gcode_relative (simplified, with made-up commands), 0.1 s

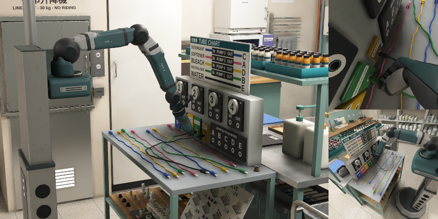R 692 71 51, 50 59 -64, -1 -73 -68, 0, tips 12 39 122, 16 56 126, 7 45 63. Camera -388 -2023 707, 40 89 -22, 91 -41 0

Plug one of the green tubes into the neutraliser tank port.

G91 G1 X1.1 Y0.4 Z0.7 A0.0 B0.0 C0.0 S0.4
